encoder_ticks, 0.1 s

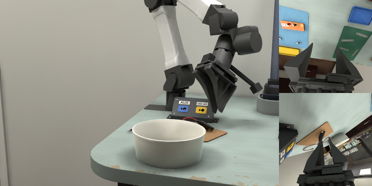R joints 59 -21 141 48 131 100, 243 -147 858, 64 -20 -74, 60 73 32, 20. L joints 1 28 72 83 89 1, 398 294 909, -7 -1 -100, 0 100 -1, 75. Camera 1138 -67 1081, -93 -31 -20, -31 95 0
2721,1810,3647,2596,3536,3191,20,2055,2372,2873,2991,3064,2054,75

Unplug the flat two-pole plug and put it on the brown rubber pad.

2757,1804,3553,2727,3555,3241,51,2055,2372,2873,2991,3064,2054,75
